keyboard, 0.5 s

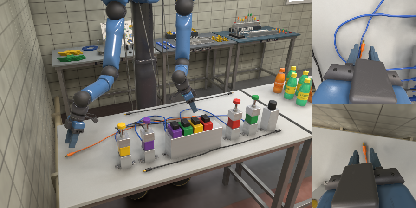R -421 700 950, -33 90 -27, -63 0 78, 34. L 205 701 1265, 42 91 5, 13 0 -99, 34. Base. Camera 1629, -1 47 88, 100 2 0

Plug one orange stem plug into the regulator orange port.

R> a1 f21 s2 e1 L> d42 f31 s22 e2 x9
